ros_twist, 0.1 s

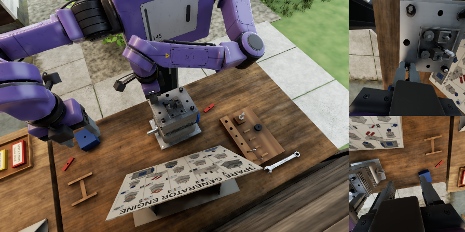R 389 -383 1126, 0 0 -100, -1 -100 0, 60. L 294 -159 1021, 0 0 -100, 99 -13 0, 12. Base. Camera 643 -216 1539, -43 16 -89, 42 91 -4

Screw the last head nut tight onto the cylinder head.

right_twist: {linear: {x: 0.000, y: 0.000, z: 0.000}, angular: {x: 0.00, y: 0.00, z: 0.00}}
right_gripper: {position: 0.060}
left_twist: {linear: {x: -0.008, y: 0.000, z: -0.001}, angular: {x: 0.06, y: -0.03, z: -2.06}}
left_gripper: {position: 0.000}
cmd_vel: {linear: {x: 0.000, y: 0.000}, angular: {z: 0.00}}
